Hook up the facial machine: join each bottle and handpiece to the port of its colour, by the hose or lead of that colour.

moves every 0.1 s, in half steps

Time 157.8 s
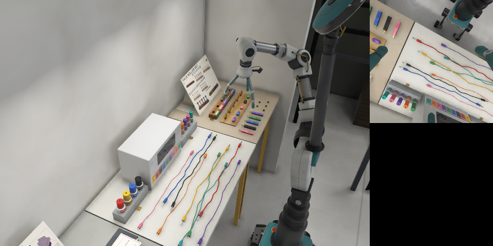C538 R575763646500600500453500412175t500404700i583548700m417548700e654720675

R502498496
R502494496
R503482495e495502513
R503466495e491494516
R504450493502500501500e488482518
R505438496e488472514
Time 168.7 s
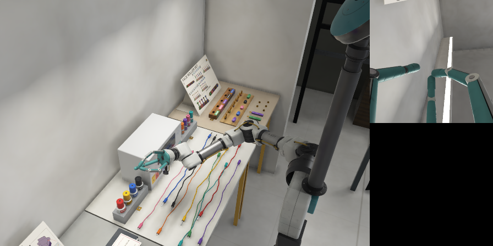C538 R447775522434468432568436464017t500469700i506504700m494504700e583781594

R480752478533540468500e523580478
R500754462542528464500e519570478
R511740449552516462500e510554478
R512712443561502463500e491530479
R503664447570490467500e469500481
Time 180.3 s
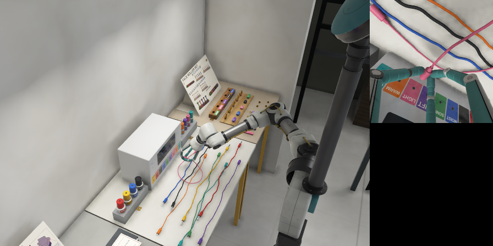C538 R496852620456588520459500409006t500479698i503501699m496501700e617763610

R499498497
hold
hold
hold
hold
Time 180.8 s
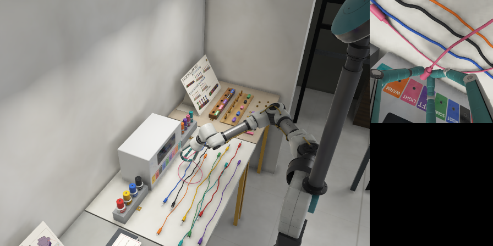C538 R496853620456587520459500409006t500479698i503501699m496501700e617764610

hold
hold
hold
hold
R481494506503502504500
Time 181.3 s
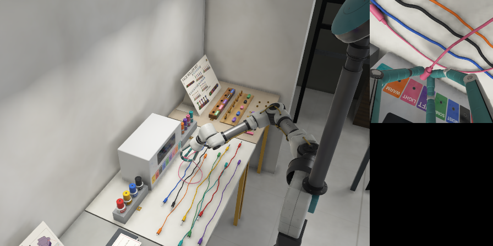C538 R496853620456587520459500409006t500479698i503501699m496501700e617764610

R461494513503502506500
R449494518503502506500
R452496517
R465496515
R476496510
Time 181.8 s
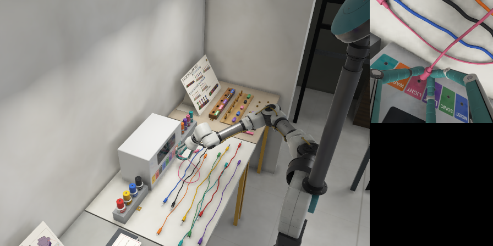C538 R488852624453586522458500409006t500479698i503501699m496501700e611765608

R483496507e486496497
R486496504498500504500e489498499
R489496508486500509500e499494502
R493496510475500514500e507498504
R491494509475500512500e508500502
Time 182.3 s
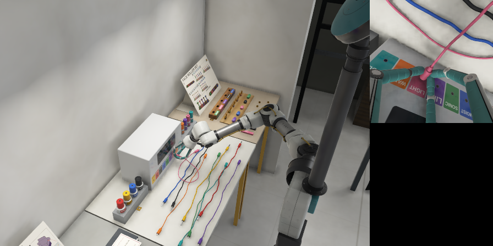C538 R485852625451585517458494409006t500479698i504501699m496501700e609764608

R487492507487500507500t500522493i470484483m531483482
R485496499508500498500t500524491i466482480m534481479
R483498493526500489500t500527490i463480477m537479476
R482498491539500482500
R483500489542500482500
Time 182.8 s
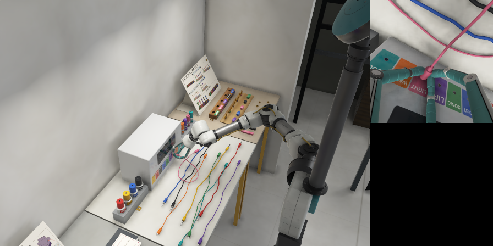C538 R484852626453586521457498410005t500480698i504501699m497501699e606764608

R484498491533500486500
R488496493517500493500
R491494500495498504500
R496492503478498511500
R501492503477498513500
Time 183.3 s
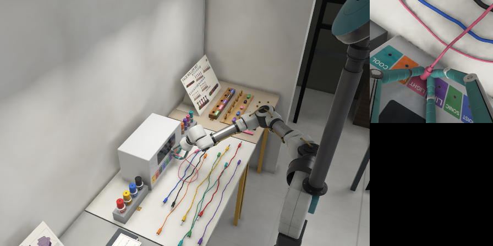C538 R483852626457586528457508410005t500480698i504501699m497501699e603765607

R504494500
R504494497
Rm537479477
hold
hold
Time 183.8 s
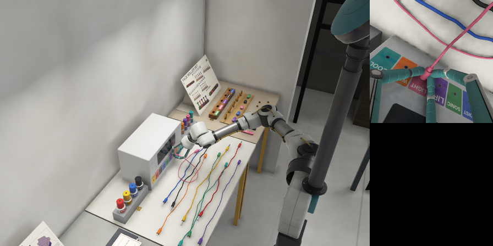C538 R484852626453586522458501409005t500480697i504501699m497501699e606765607

Rt500488500i502502500m497502500
Rt500489500
Rt500488500
Rm499502500
R502498496t500500501m499502500
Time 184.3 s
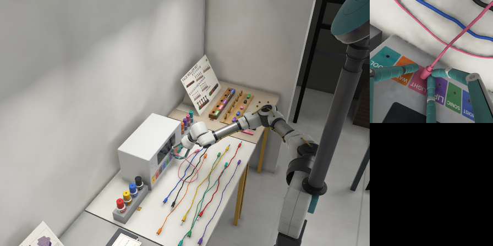C538 R483852626453585522458500409018t500467697i506503699m495503699e606765608

Rt500503500m498503500
Rt500504500
Rt500502500
Rm499500501
Rm499499501
Rm500497501
Rm501496501
hold
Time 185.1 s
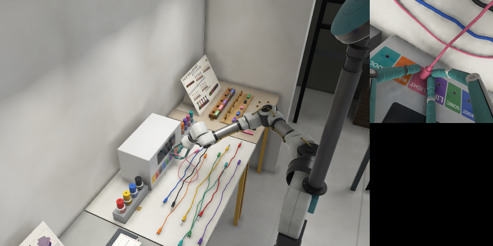C538 R484852626453585522458500409016t500471698i506503699m494502700e606765608

Rm502498499
R502494496m502501498
R514474491m501503497
R525454486500502500500m501504497e529476509
R537438490499514502500t500498501m500501500e537474511
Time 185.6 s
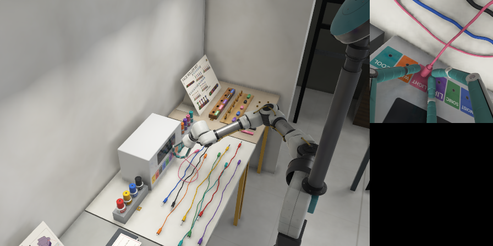C538 R486848625453585522457500410016t500470698i506503699m495505698e608764608

R544438499499528502500t500497501e535476510
R543450514499546502500t500497501e524484506
R538464527498562504500m500499501
R536472538498572504500
R536478542498576504500
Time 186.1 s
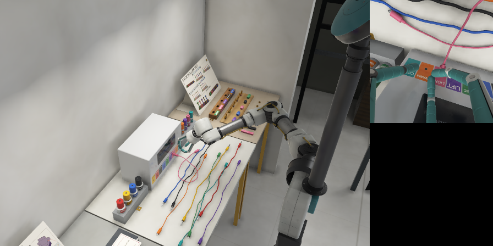C538 R494840630462585536428498430018t500467699i506503699m494503700e612760609

R536480547498578504500
R535480549500578504500
R533488545500578504500
R527496538500578504500e450504487
R523508533498578504500
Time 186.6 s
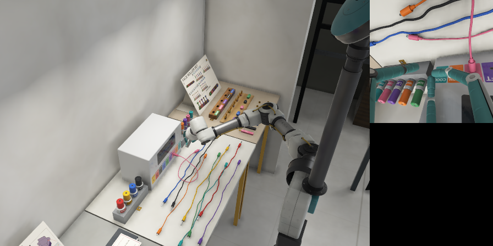C538 R502838641483585550403495476018t500467699i506503699m494503700e606762608

R519520528499578502500
R517536527499578502500
R515548526499578502500
R514560525500578504500
R513564523500576504500
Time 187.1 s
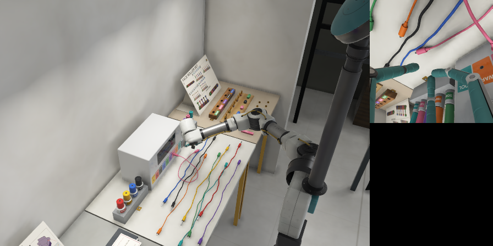C538 R507847647509586551405493529018t500467699i506503699m494503700e592766602

R511562517500570504500
R510554515500562504500
R508542511501552503500e431528451
R507534508499540502500
R504520505500526500500
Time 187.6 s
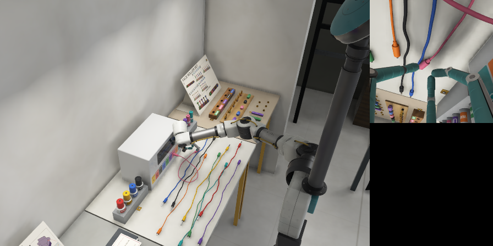C538 R509857650526586543423492563018t500467699i506503699m494503700e578773593

hold
hold
hold
R502496496
hold
R504496497501498503500
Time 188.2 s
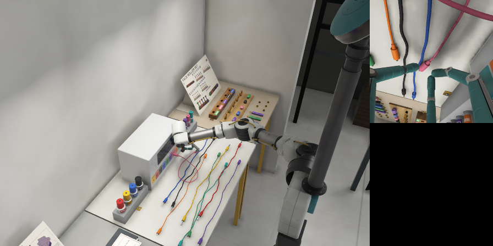C538 R509858650528586542425492566018t500467699i506503699m494503700e575774591

R511494501501494507500
R523494508502486513500
R535492515505478521500
R545492518505472528500
R552490521505468532500
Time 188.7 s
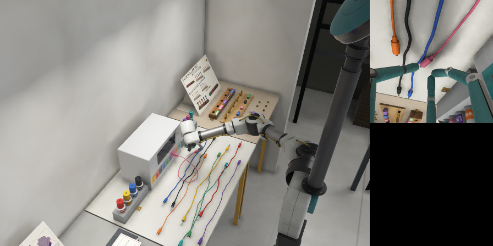C538 R513858653512587547419481556018t500467699i506503699m494503700e590773600

R555490520504466534500
R550490520505468532500
R545490518504470530500
R538492514503476524500
R530496512503480520500
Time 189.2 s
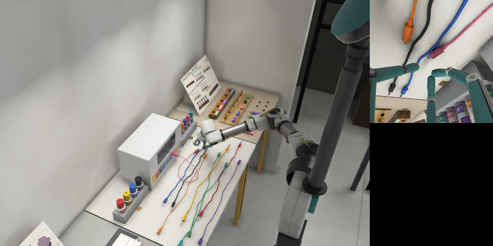C538 R521856658485586549415463538018t500467699i506503699m494503700e618771609

R520514506
R511532501
R504540497e499510497
R503538495
R507522488
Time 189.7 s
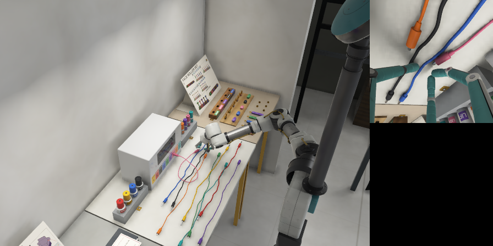C538 R522863658480585549416459535018t500467699i506503699m494503700e623772609

R515510481
R521502473
R526500469
R526498469
R525496470
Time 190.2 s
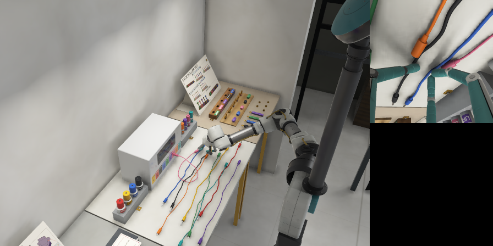C538 R526864653480585549416459535017t500469699i506503699m494503700e627772609

R519486478
R509474487
R503454495
R502442496
R502452496
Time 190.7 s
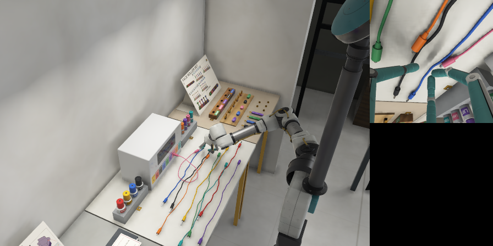C538 R528857652480585549416459535018t500467699i506503699m494503700e630770610

hold
R499486497
hold
hold
hold
R488498496498506495500
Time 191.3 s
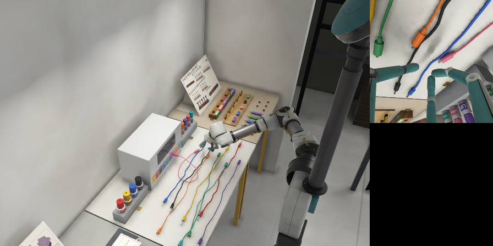C538 R528855652480585549416459535018t500467699i506503699m494503700e631769610

R473500495498512487500
R454502493495520479500
R440504493496526473500e362510482
R433504493496532469500
R430504492496532466500
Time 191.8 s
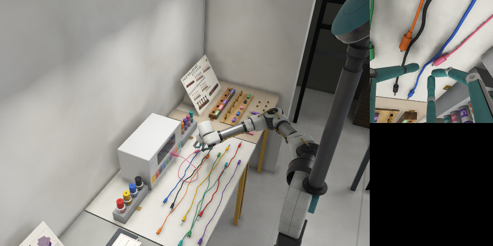C538 R521857651497588548416472547018t500467699i506503699m494503700e611771608

R432502491496532466500
R439504490496528470500
R450502491497524476500
R464502492499518481500
R478498495499512488500
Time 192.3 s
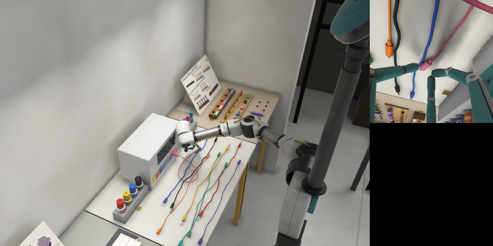C538 R510858650523587544423489563018t500467699i506503699m494503700e581774595

hold
hold
hold
hold
hold
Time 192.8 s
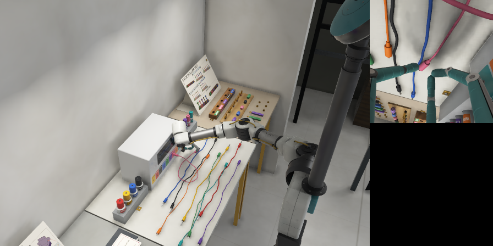C538 R509858650527586543424492565018t500467699i506503699m494503700e576774592

R499496493502494505500
R497494489502488513500
R496492486504480522500
R494492486505474528500
R493492483505470532500
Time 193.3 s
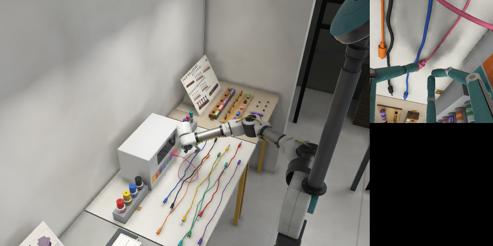C538 R507858649512587547419481556018t500467699i506503699m494503700e585774598

R491492479504466534500
R491490479505468532500e591494538
R492490482504470530500
R492492485503476524500
R496498486501480519500
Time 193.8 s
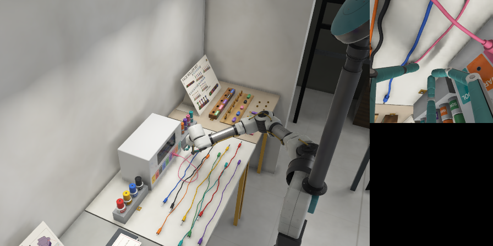C538 R503856646485586549415463538018t500467699i506503699m494503700e603773605

R499514490502488513500
R499530493
R500538496
R501538498
R512526499
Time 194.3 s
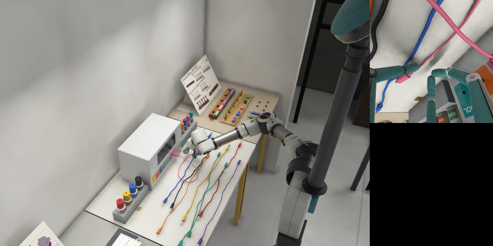C538 R503863645480585549416459535018t500467699i506503699m494503700e606776605

R523512503
R534502505
R541498508t500498501
R543498509t500497501
R543498514t500495502
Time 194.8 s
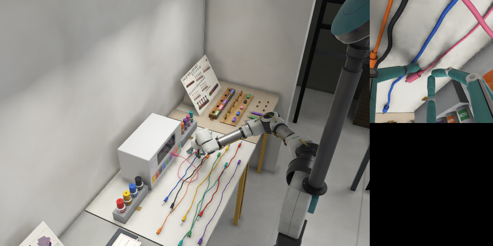C538 R509863647479585549416459535018t500468699i506503699m494503700e611776607

R541500513t500494502
R536498513t500492502
R527490508t500492501
R516476504t500491500
R507458499t500493499e512478507
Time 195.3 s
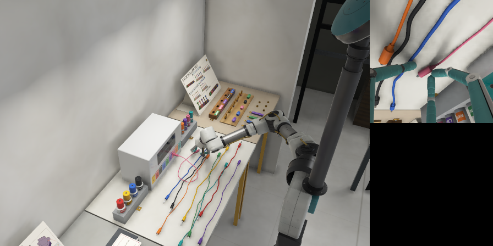C538 R515862649480585549416459535023t500460700i506503699m494503700e617774608

R503442499500500500500t500500498e510472507
R501450498t500506499
Rt500506500
R499486497t500504500
Rt500502500
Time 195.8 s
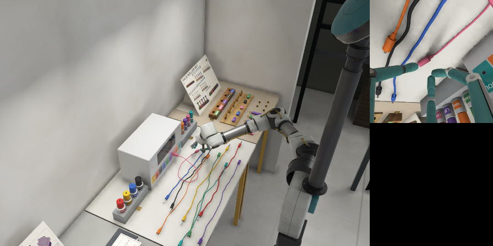C538 R515855650480585549416459535019t500466699i506503699m494503700e619771609

hold
hold
R495498497498506495500
R490500497498514487500
R481502497495522479500
R477504497496530473500
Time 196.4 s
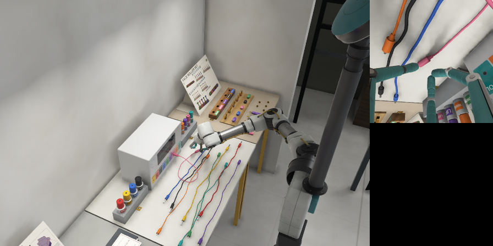C538 R514856650487586549416464540019t500466699i506503699m494503700e613771608

R474504497495534468500
R474506497496536466500
R474504497495534468500
R477504497496532470500
R481502497497526476500
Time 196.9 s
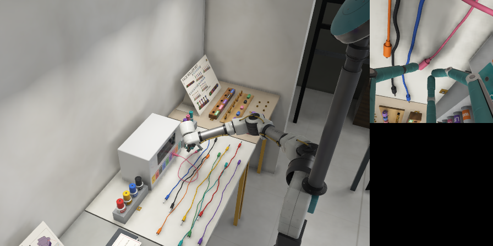C538 R511858650516588545422484560019t500466699i506503699m494503700e587773599

R487502495497520480500
hold
R497498496
R501496498501504498500
hold
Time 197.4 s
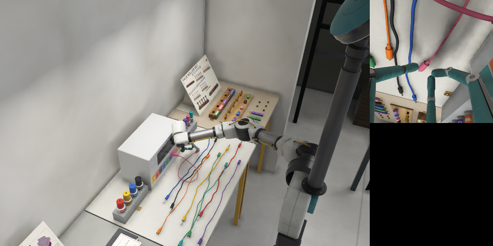C538 R509858649528586542426491567019t500466699i506503699m494503700e575774591

hold
hold
R510508503
R518520509
R522534514
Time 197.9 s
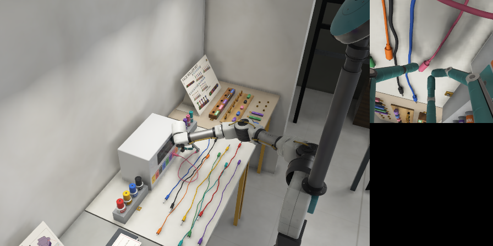C538 R510859650528586542427491568019t500466699i506503699m494503700e575775591

R523540517
R517538511
R511530506
hold
R504508497
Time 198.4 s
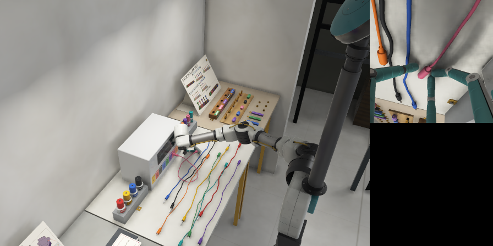C538 R513866653529586542427491568019t500467699i506503699m494503700e576779590

Rt500500501
Rt500500502i499500500
Rt500499502
Rt500498502
Rt500503500i498499500m503498500
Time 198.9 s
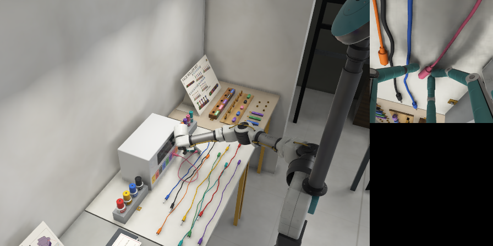C538 R513866653529586542427492568018t500468700i506503699m494503700e575779589

Rt500506500i496498500m504498500
hold
R502506501t500506500m503499499
Rt500506500
Rt500506500
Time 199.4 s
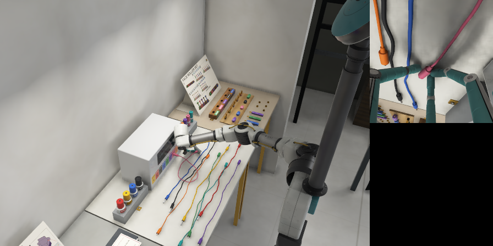C538 R513866653529586541427492568013t500472700i505502700m495502701e575779589

Rt500506500
Rt500506500
Rt500506500
Rt500506498i492496496m509496496
Rt500517494i478488489m523488488
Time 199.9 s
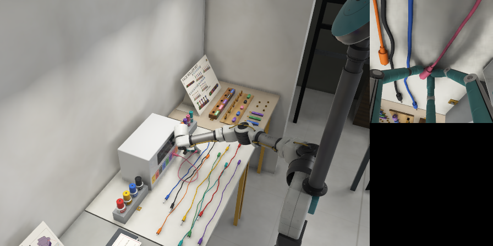C538 R513866653529586542427492568009t500477700i505502700m495502700e575779589

Rt500527490i466481480m535481480
R499496497t500529489i462479477m538479476
R502488496501500503500i463479477m538480477
R505472496500504509500e523480524
R509456496498508517500t500524492i467481480m534482480e546470541
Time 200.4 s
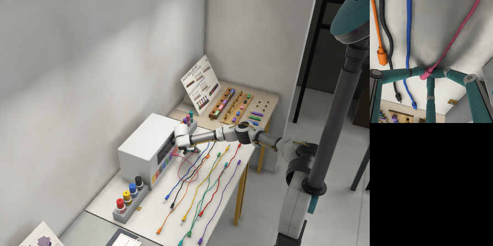C538 R513866653528587542427491568005t500480698i503502699m496501699e577778591

R514440494496512525500t500518494i473485485m528485485e569462553
R519432494495516531500e585464557
R521426500493520537500e594464557
R523422508492522541500t500520494i471483484m530484484
R526420519491524543500t500519494i473484485m528485485
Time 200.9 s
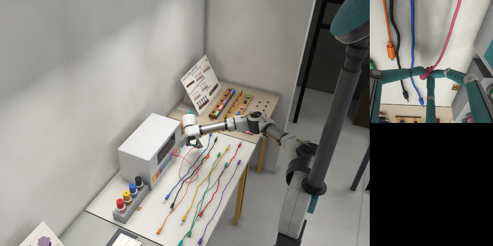C538 R515854653513592536438479576006t500480698i503502699m496501700e594771602

R526420528491524543500
R528422540492524544500
R528426549492524544500
R529430559492522544500
R528432563491522545500
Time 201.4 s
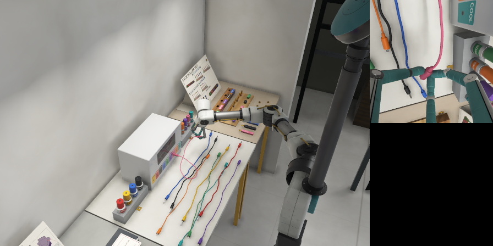C538 R519840661491595531459468586006t500480698i503502699m496501699e613766609

R528436565491522545500
R528436565491524545500
R529438564492524544500
R528438563492524544500e566484504
R526440562492522544500
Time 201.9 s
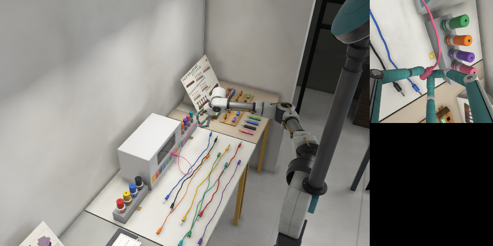C538 R523828674467590528484465592006t500480698i503502699m496501699e629763611

R525442563492522544500
R519448562492524544500
R511454560492524544500
R497460555491524545500
R486468551493524546500
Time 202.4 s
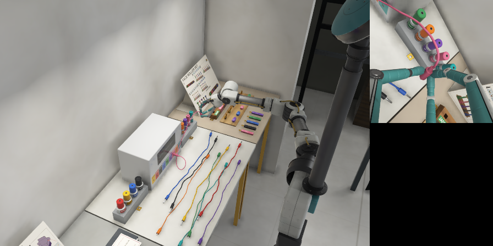C538 R524817687447579531509469595006t500480698i503502699m496501699e638762611

R474478548493524546500
R463486544494524545500
R451496540492522544500
R442502537493522542500
R440506531493520539500
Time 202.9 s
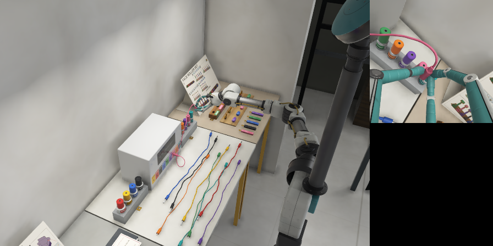C538 R515814697430562536532481593006t500480698i503502699m496501699e637765610

R443508526494518536500
R453506520496516529500
R463504514497514523500e463518496
R477502506e471512498
R488500501501504507500
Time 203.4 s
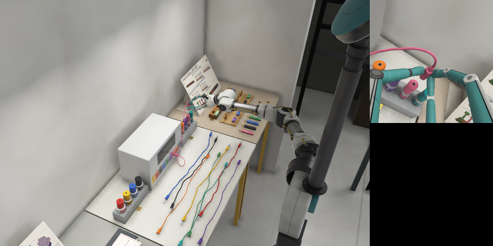C538 R505815702424549542544492589006t500480698i503502699m496501699e630770610

hold
R500496496
R501496494
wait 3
R502496492
R503496490
